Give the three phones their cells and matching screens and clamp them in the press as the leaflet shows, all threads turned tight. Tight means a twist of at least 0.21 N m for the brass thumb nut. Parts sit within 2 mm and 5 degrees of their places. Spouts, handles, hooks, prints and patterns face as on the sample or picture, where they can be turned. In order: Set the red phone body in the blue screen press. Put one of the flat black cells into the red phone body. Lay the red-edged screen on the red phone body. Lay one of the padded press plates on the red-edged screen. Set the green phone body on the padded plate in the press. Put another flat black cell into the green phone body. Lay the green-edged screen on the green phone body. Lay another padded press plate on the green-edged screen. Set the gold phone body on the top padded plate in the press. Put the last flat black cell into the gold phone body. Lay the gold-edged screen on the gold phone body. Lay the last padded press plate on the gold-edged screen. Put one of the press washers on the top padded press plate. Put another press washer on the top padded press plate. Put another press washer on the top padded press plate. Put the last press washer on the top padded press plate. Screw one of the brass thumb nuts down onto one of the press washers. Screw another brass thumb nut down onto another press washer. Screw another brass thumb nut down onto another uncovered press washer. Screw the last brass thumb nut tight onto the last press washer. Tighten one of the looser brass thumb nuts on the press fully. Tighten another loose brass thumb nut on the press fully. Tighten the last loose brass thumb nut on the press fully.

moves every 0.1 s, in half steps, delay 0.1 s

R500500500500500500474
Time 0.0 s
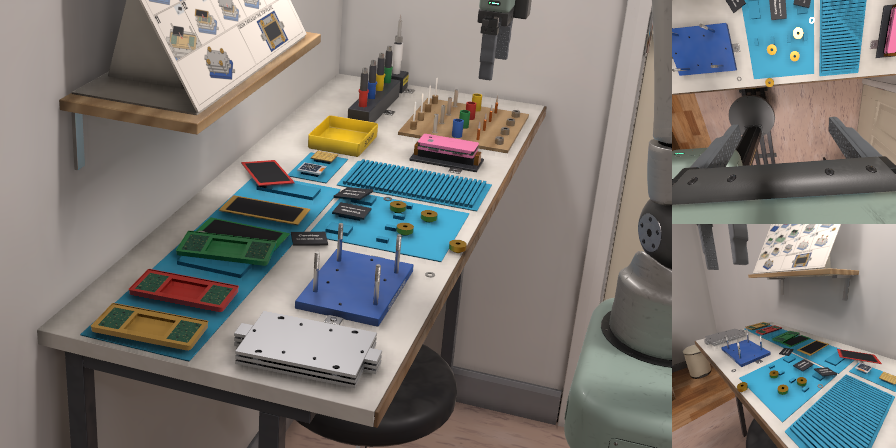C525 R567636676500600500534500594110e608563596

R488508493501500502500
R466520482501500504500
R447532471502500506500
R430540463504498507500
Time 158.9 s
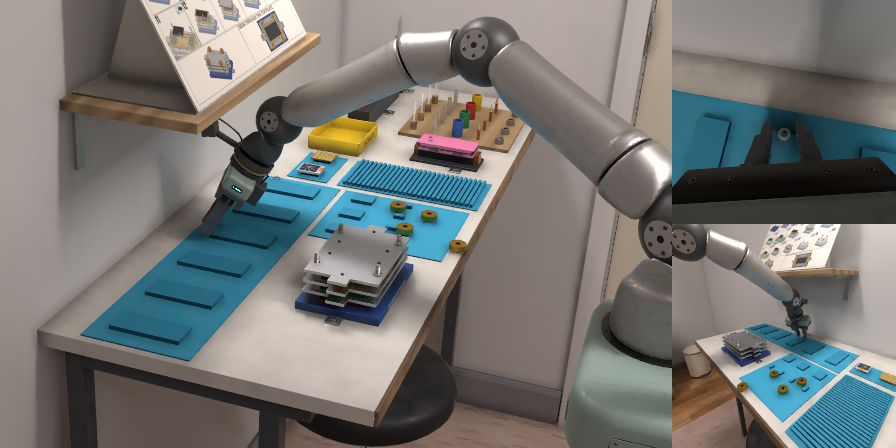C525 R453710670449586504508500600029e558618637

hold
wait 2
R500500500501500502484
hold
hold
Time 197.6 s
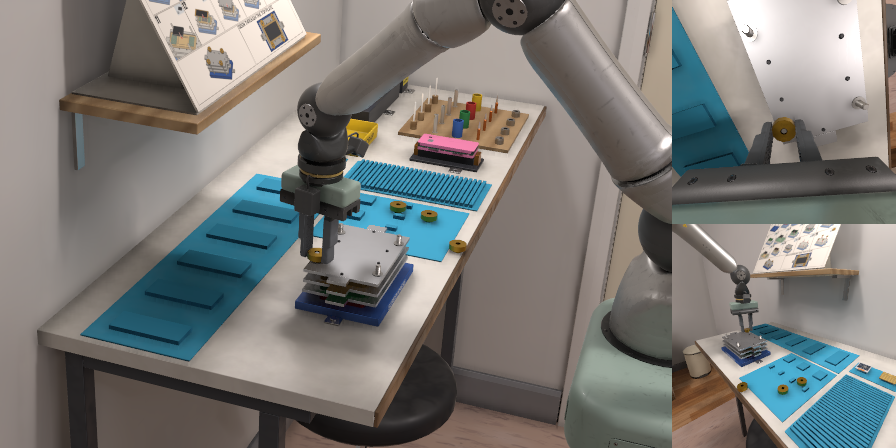C525 R500696620500600500578500437027e556582576

R501500502499612498500
R501500502499610498500
R501500502499612498500
R500500500499612498500
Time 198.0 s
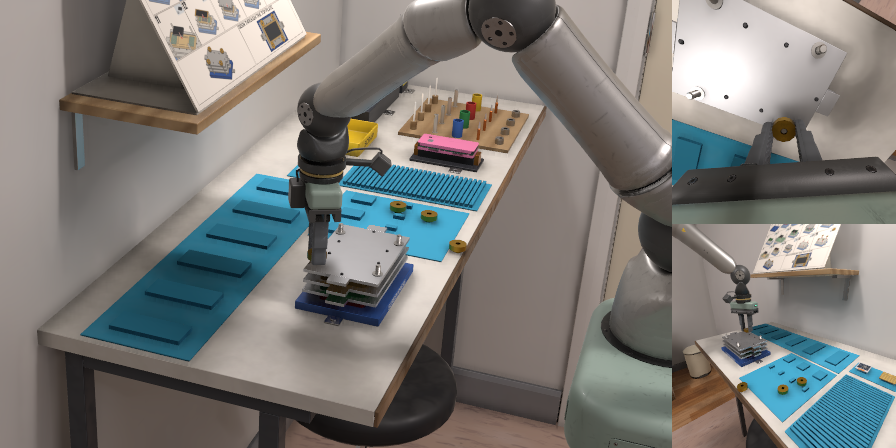C525 R500696620499600500503500400027e552585568

R500500500499610498500
R500500500500604500500e479528460
R500500500502564499500
R500500500502522499500
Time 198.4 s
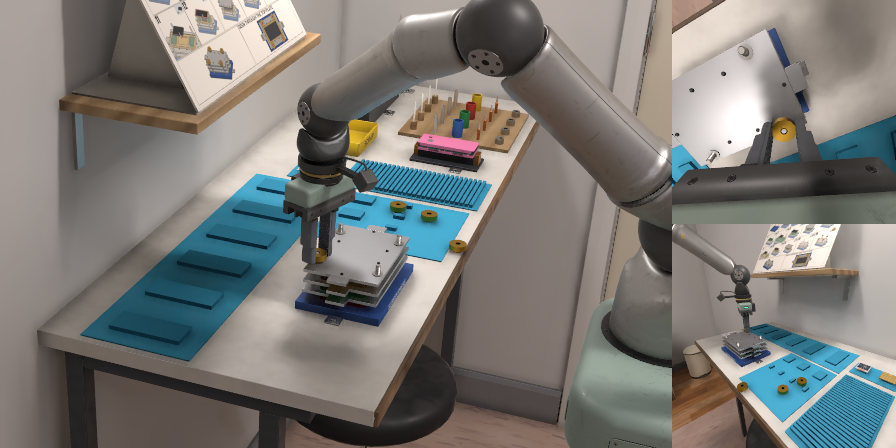C525 R500696620499600500432499427027e548590560

hold
hold
R500500500500498500515
hold
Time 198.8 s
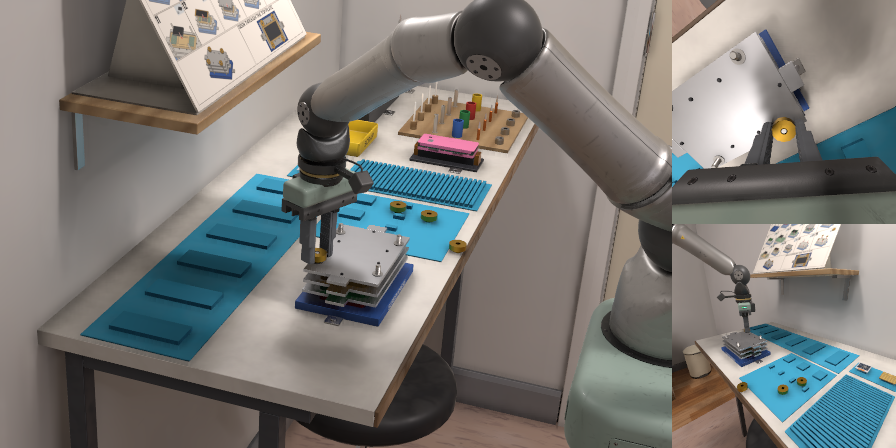C525 R500696620499600500429499430027e547591559

hold
hold
R501496502500496500500
R503480503500474500500
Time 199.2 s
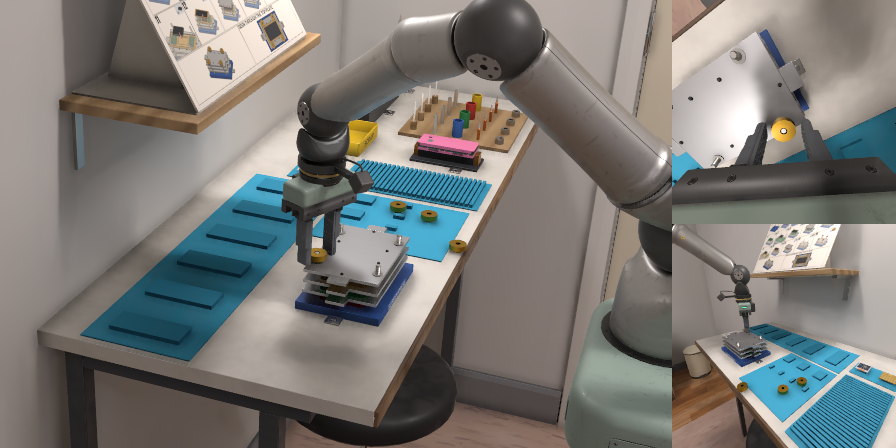C525 R500696620499600500430499429042e547591559

R507464504500446500500
R523462515500420500500
R539470529502402499500
R552482542500396500500
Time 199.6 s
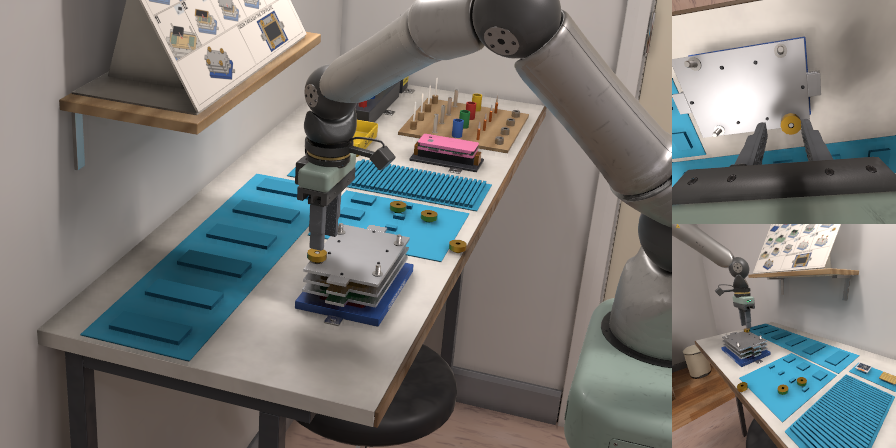C525 R503689623500600500470500405042e553585563

R562494548499394498500
R566500553500392500500
R568504552500392500500
R568510552500394500500
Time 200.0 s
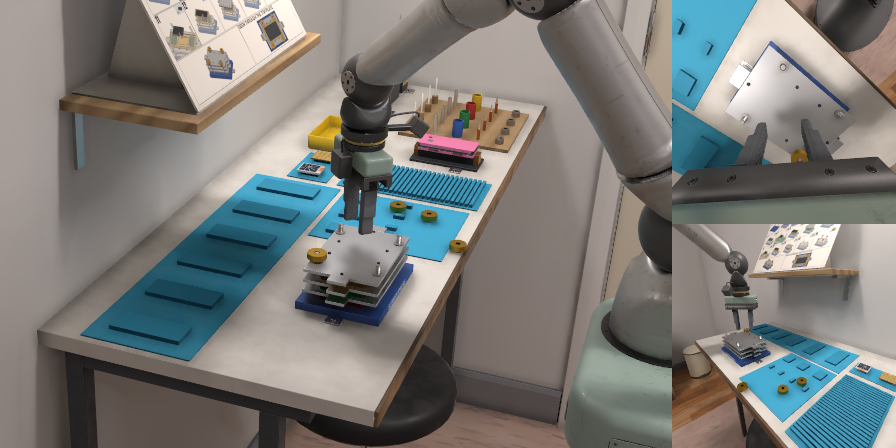C525 R519688635500600500558500418042e565575578

R565514551500394500500
R565518551500394500500
R565522551500392500500
R565522551500392500500
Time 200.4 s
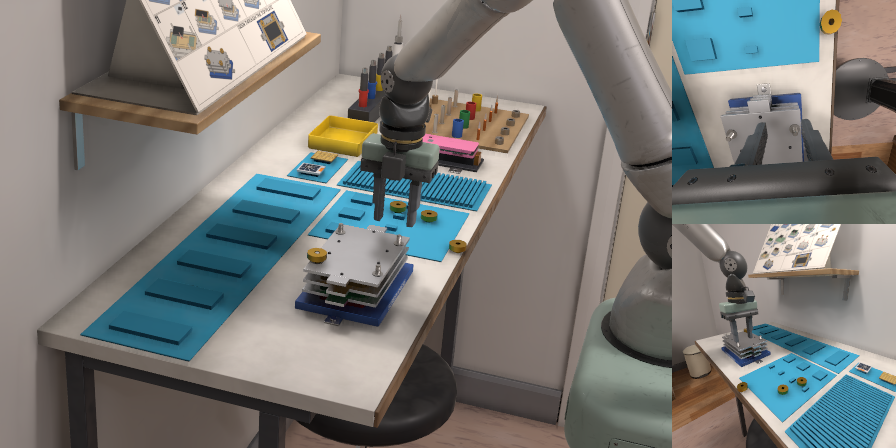C525 R532691645499600500597500476042e570573588

R567522549500394500500
R565522549502394499500
R565522551502394499500
R563522550500394500500
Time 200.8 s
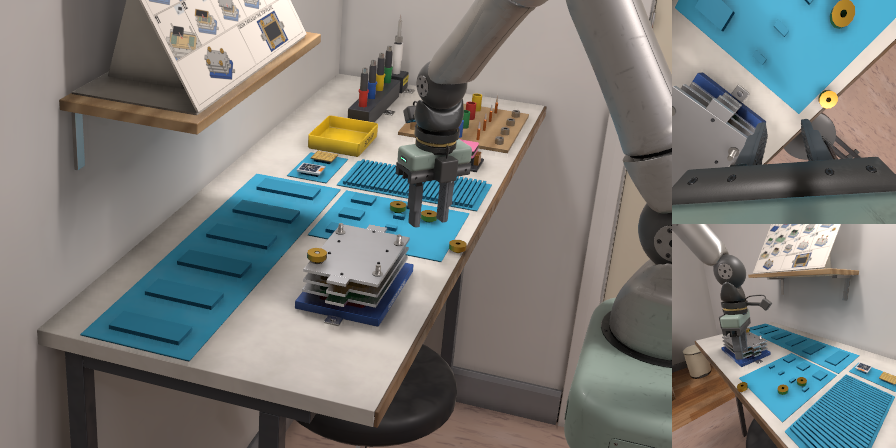C525 R546696656500600500584500554042e577573600

R558522547500398500500
R545524536500412500500
R531526523500430500500
R518524512502450499500
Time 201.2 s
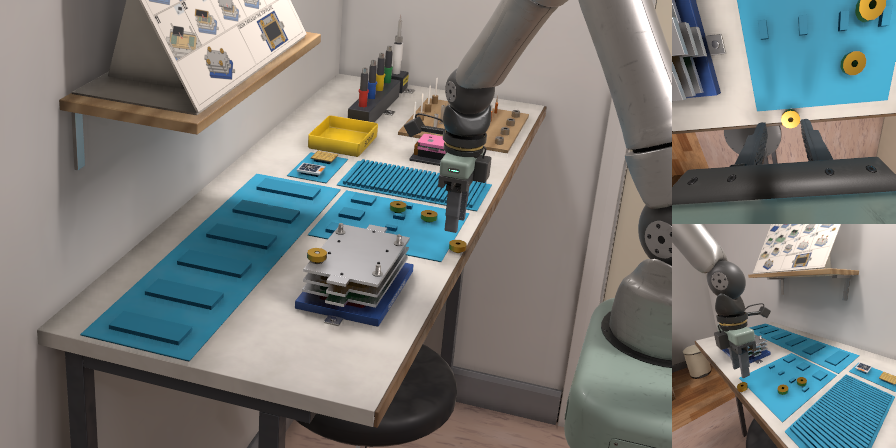C525 R558701665499600500528501596042e585574611

R507518504502468499500
R500510500500486500500
hold
R500500500500500500500
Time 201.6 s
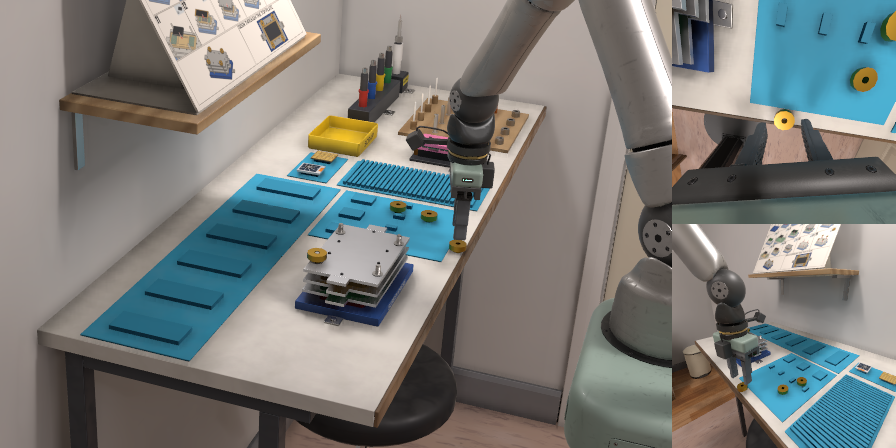C525 R559705666500600500508500600042e586576616

R500498500
hold
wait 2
R500514500
R501528502
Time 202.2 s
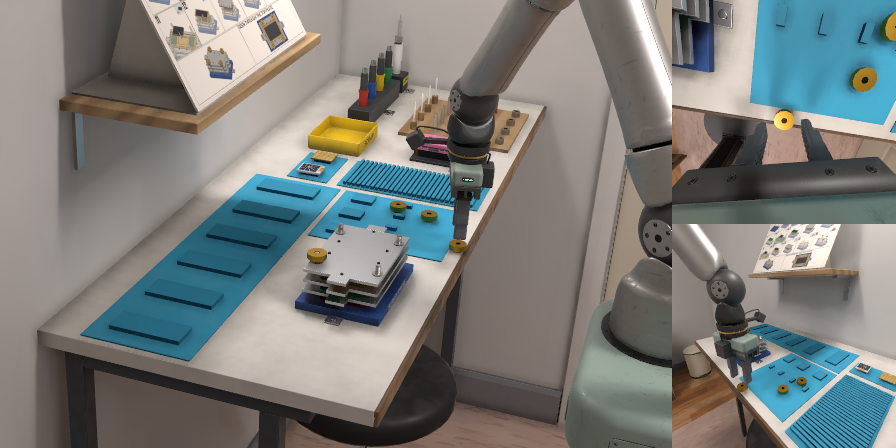C525 R559705666500600500508500600042e586576616

R501532502
R500526500
R499518498
R500514500
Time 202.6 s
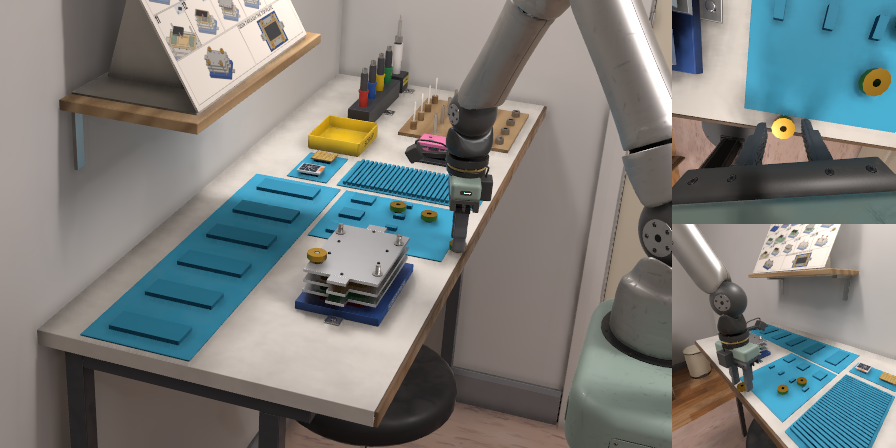C525 R559711666500600500508500600042e584579619

R500508500
hold
hold
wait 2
R500500500500500500479
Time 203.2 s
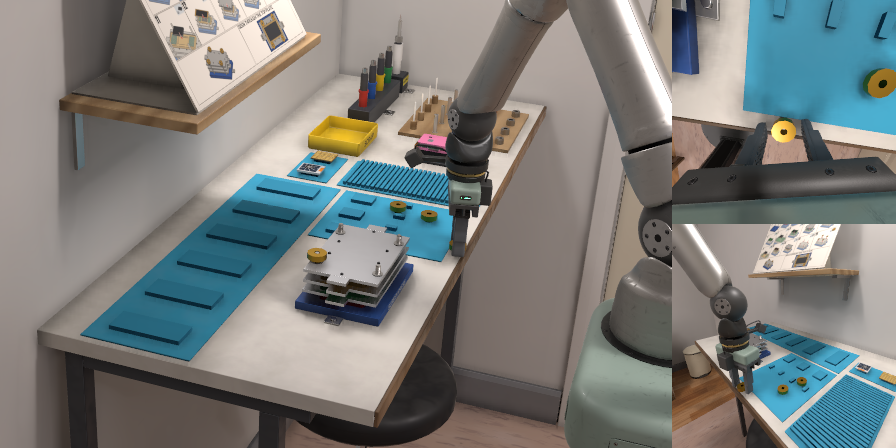C525 R559712666500600500508500600042e584580620

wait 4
R500500500500500500491
hold
hold
R500474500500474500500
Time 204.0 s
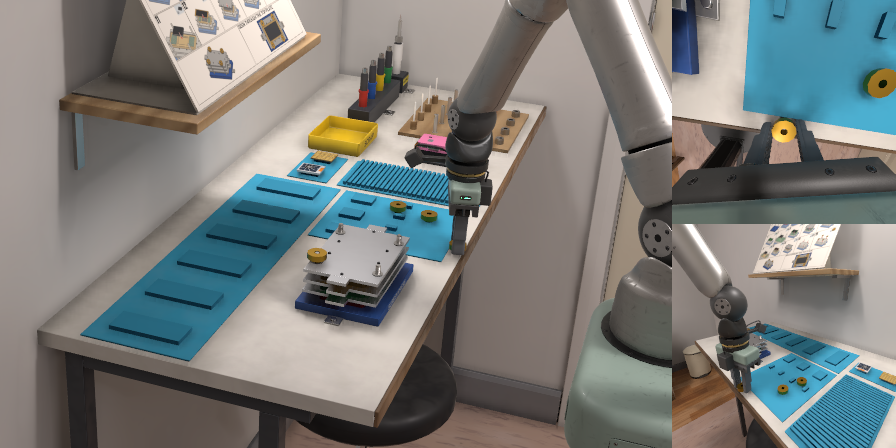C525 R559712666500600500508500600029e584580620

R497448497500444500500
R490434484500420500500
R480434470500402500500
R466440451500396500500
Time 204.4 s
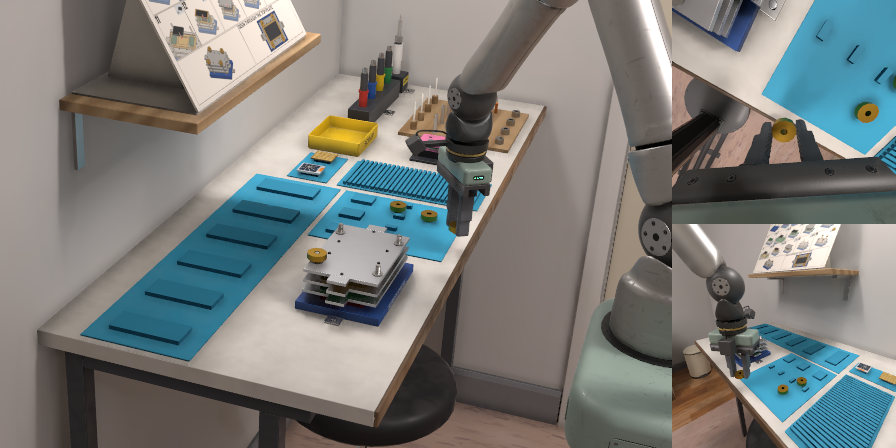C525 R557701664500600500461500592029e589575616

R456452435500394500500
R450464426500394500500
R448472423500396500500
R446484419500394500500
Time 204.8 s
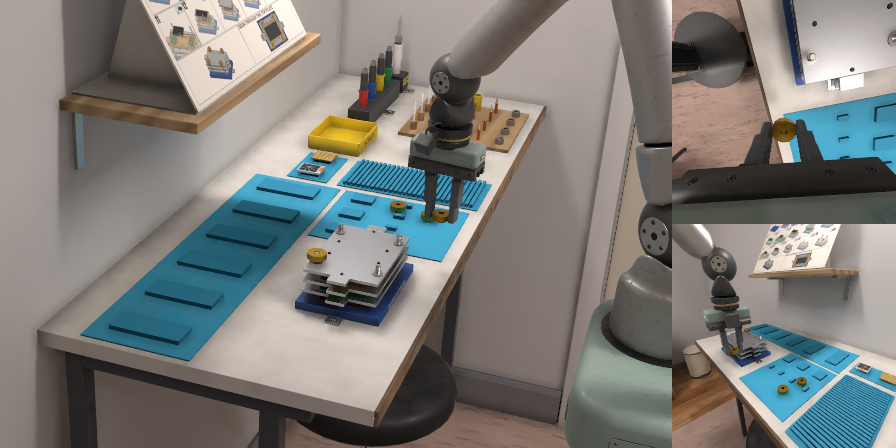C525 R548691650500600500406500535029e595569607

R446492419500394500500
R446498419498396501500
R445500417498396501500
R446500419500396500500e480504493
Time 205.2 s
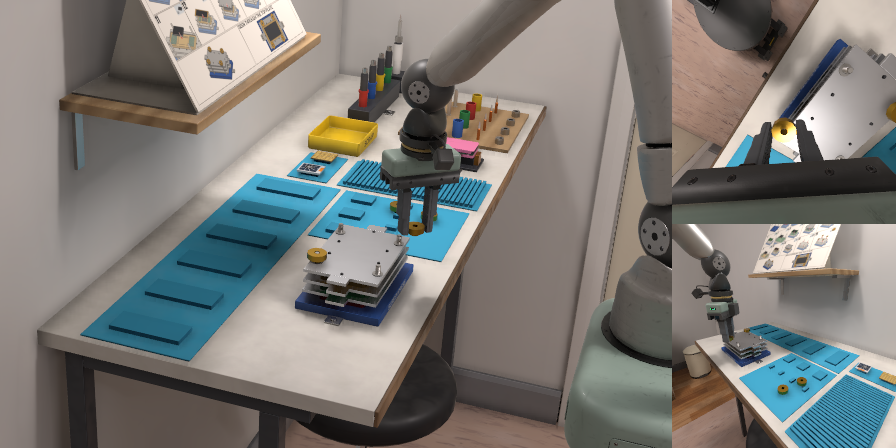C525 R536690631500600500410500456029e594568604

R447500423500402500500
R453500434500414500500
R463502448498432501500
R479508466498458501500e491510519
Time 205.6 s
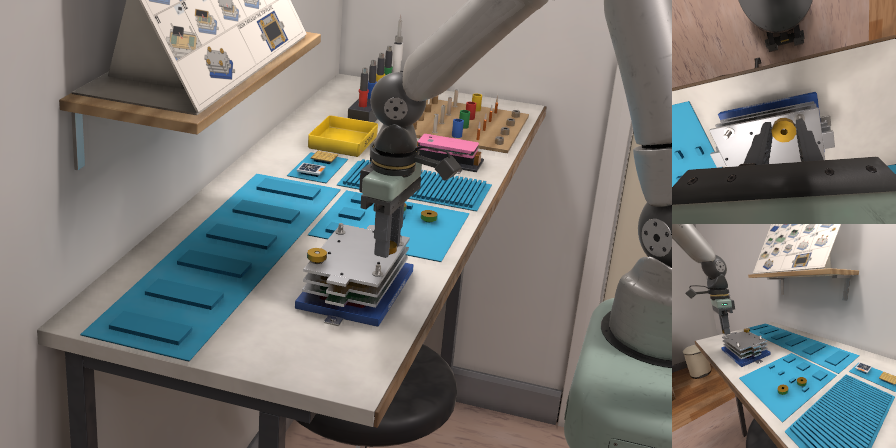C525 R525690616500600501460501408029e590569603

R490512484500480500500e495510522
hold
R499502498
hold
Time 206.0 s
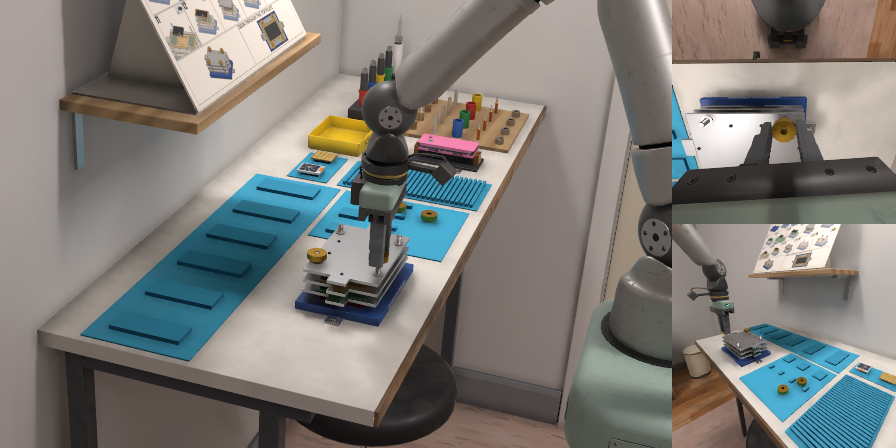C525 R522691612500600500474500404029e588571606

hold
hold
R502506501
R502512501e500506515
R500516500e497510521
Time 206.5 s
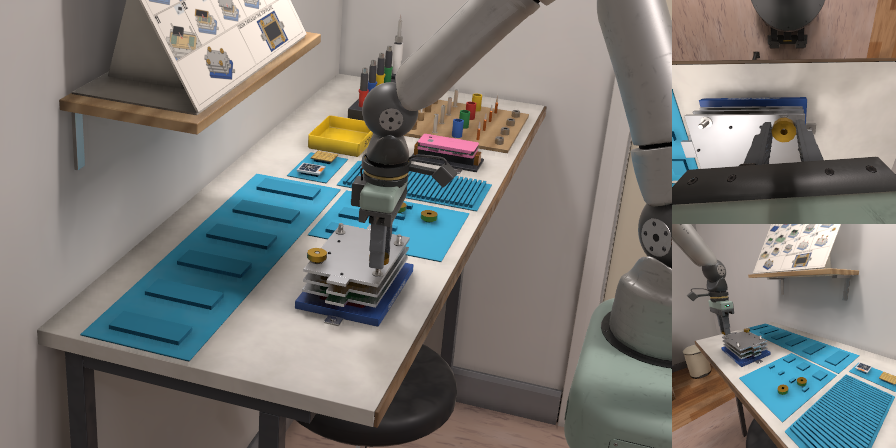C525 R523692612500600500473500404029e588571607

R500516500501508502500e494508516
R500510500501546502500e492500494
R501504502500588500500e487494474
R501502502500608500500
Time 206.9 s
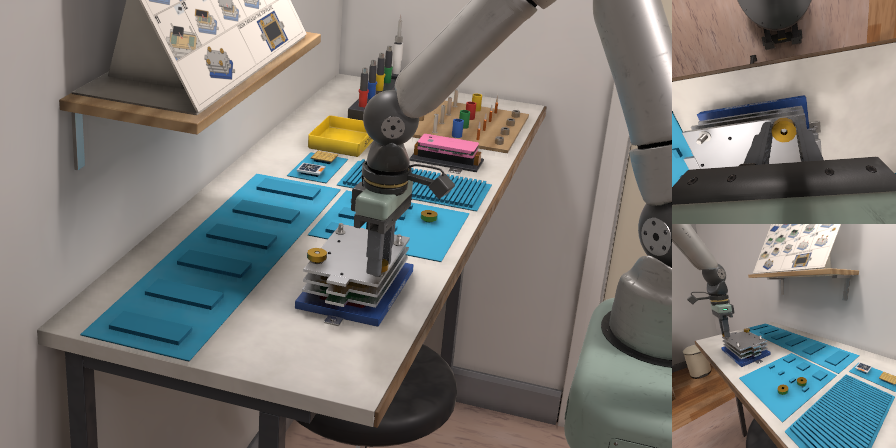C525 R523695612499600500451500413029e587572609

R501502502500612500500
R501502502500612500500
R501502502500612500500
R501502502500612500500
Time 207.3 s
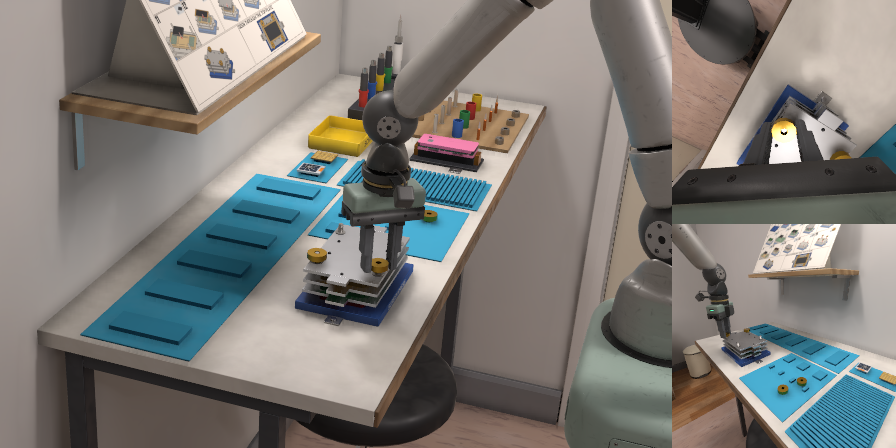C525 R522695612500600501402500478029e584570602

R501502502500612500500
R501502502500612500500
R501502502500612500500
R501502502500612500500
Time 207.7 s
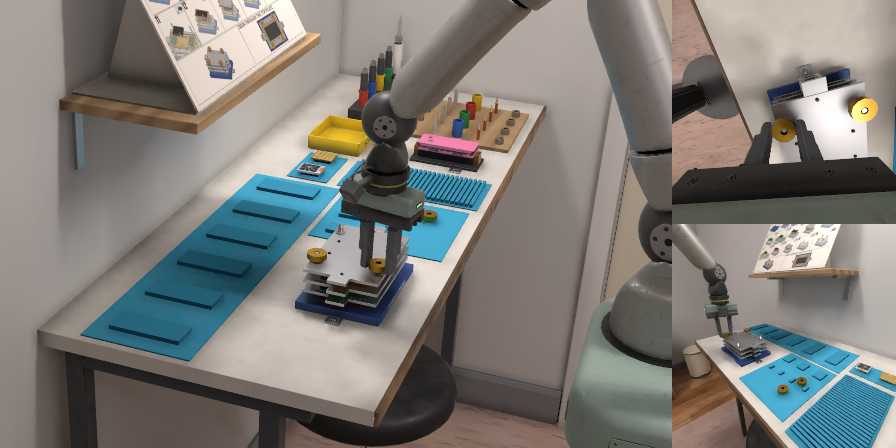C525 R522695612500600500419500559029e582570596

R501502502500612500500
R501502502500612500500
R501502502500612500500
R501502502500612500500
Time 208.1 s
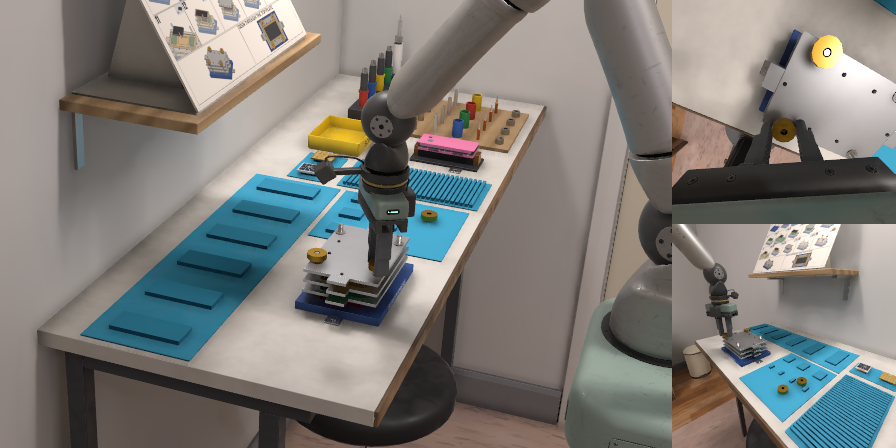C525 R522695612500600500491500600029e579569591

R501502502500610500500
R501502502500612500500
R502502501500612500500
R502502501500612500500
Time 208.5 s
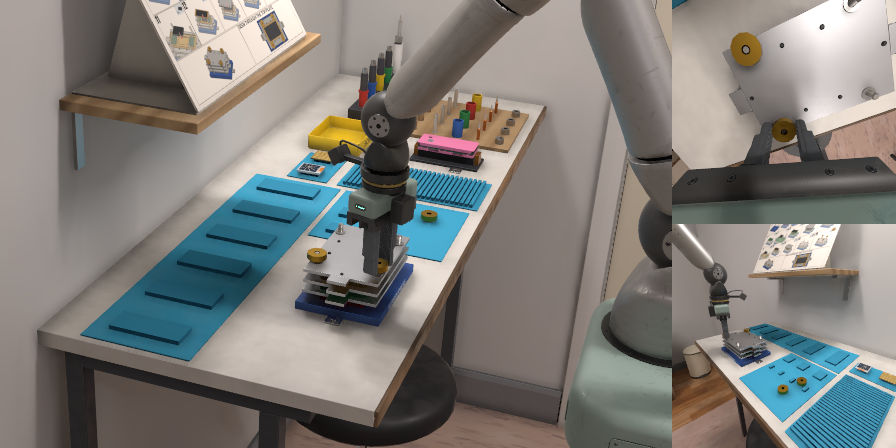C525 R522695612500600500569500573029e577569587

R501502502500612500500
R501502502500612500500
R501502502500612500500
R501502502500612500500
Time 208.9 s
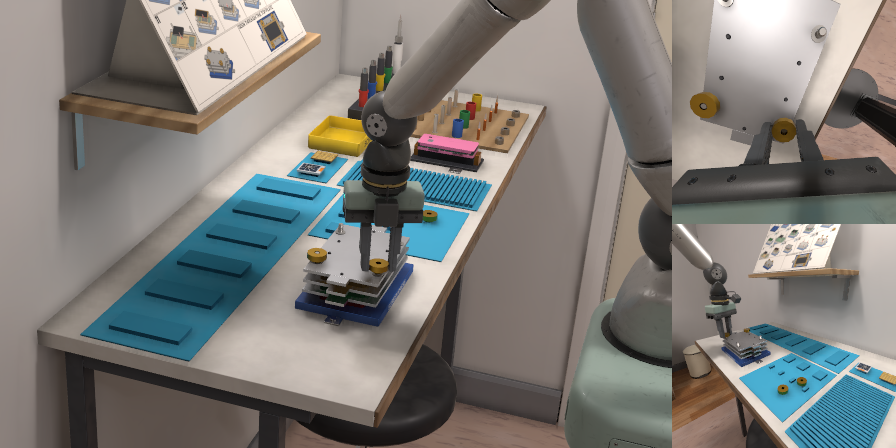C525 R522695612500600500600500497029e575570582

R501502502500612500500
R501502502500612500500
R501502502500612500500
R501502502500610500500
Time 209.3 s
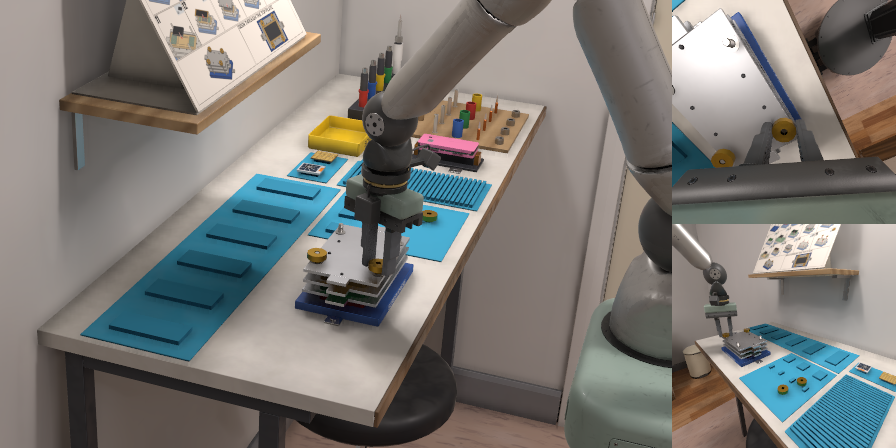C525 R522695612500600500563500423029e573570576

R501504502500610500500
R501504502500612500500e479512460
R501502502500612500500
R501504502500612500500
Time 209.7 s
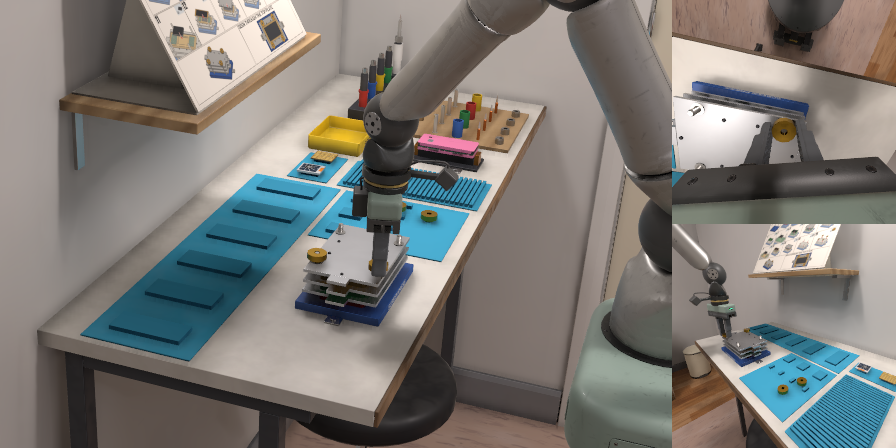C525 R523695612499600500485500401029e569572569

R501504502499604498500e466528441
R501502502499566498500
hold
Re493506489
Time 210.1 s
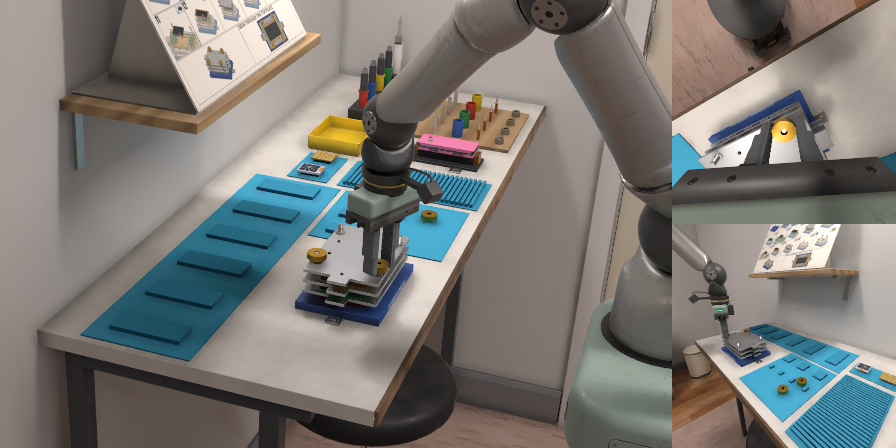C525 R523695612500600500431499428029e564576559

R501502502502500499500
hold
hold
R501502502500500500510
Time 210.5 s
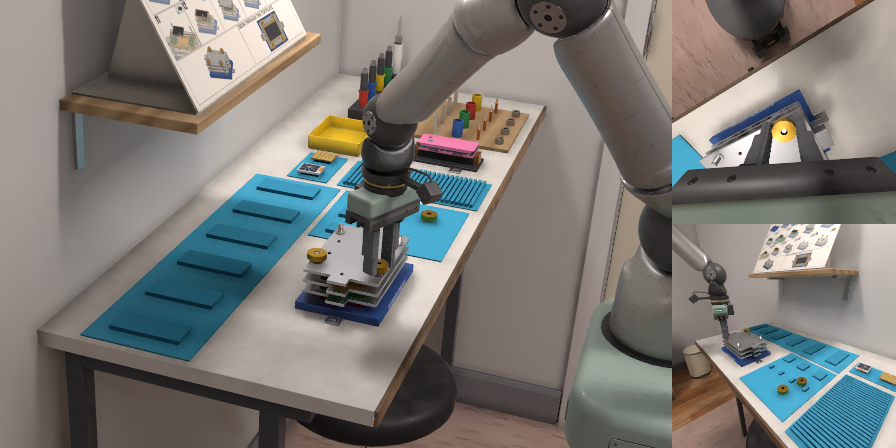C525 R522695612500600500431500428029e564577558

R501502502500500500507
hold
hold
R500500500502492499500
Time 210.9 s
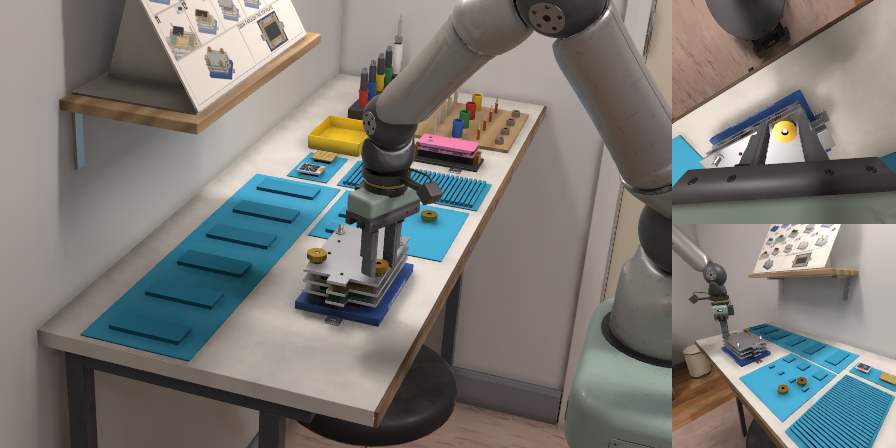C525 R523695612500600500431500428036e563577558

R500500500502452499500
R500500500500410500500
R500500500498392501500
R500500500500390500500
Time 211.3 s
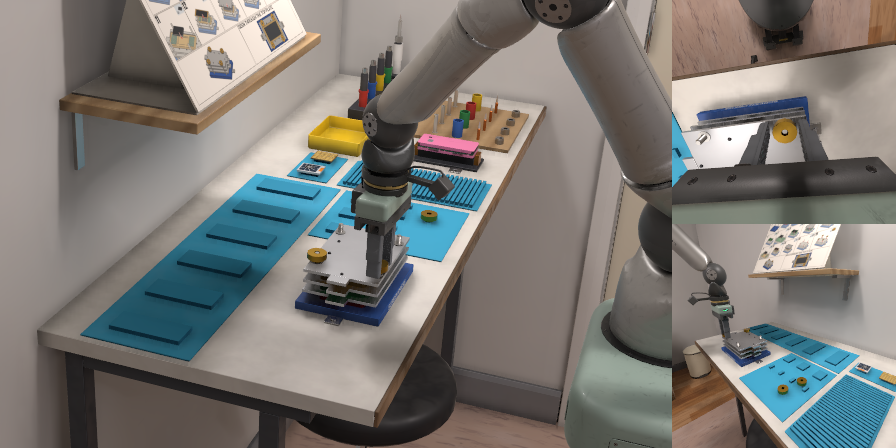C525 R523696612500600500470500405036e565575562

R500500500500390500500
R500500500500390500500
R500498500500388500500
R500498500500388500500
